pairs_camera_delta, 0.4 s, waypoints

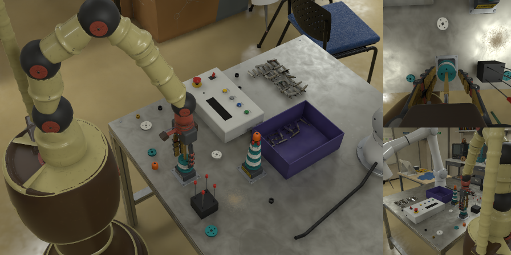R -24 109 1769, 1 67 74, 55 62 -56, 62. Base. Camera 1498, -1 -67 -74

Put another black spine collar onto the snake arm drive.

position x=+7 y=-87 z=-100 rotation rx=+0.0 ry=+1.5 rz=+1.6 grip=+1
